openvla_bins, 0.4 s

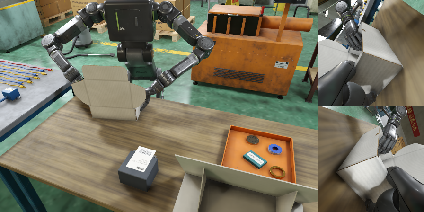R -348 3 1308, 14 98 14, 96 -10 -28, 12, tips 12 37 121, 21 62 124, 4 65 124, -12 66 121, -28 69 109. L -103 15 1275, -23 96 19, 97 24 -2, 5, tips 12 -41 123, 21 -59 126, 4 -62 125, -13 -64 122, -28 -67 110. Base. Camera 778, -4 -81 -59

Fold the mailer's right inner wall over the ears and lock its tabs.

127 123 124 128 128 128 63 130 121 130 128 131 129 128 128 129 128 129 128 128 129 128 128 128 128 128 128 128 0 128 128 128 128 128 128 128 128 128 128 128 128 128 128 128 128 128 128
